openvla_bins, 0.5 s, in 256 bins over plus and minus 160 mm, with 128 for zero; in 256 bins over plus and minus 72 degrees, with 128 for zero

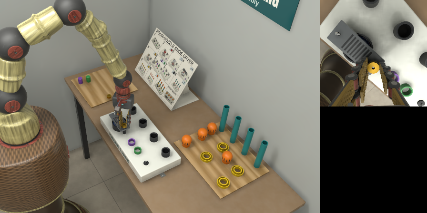R -175 81 1759, -5 73 68, 98 17 -12, 25. Base. Camera 2144, 4 -73 -69

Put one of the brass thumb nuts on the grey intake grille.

128 128 128 126 162 160 42 128 128 128
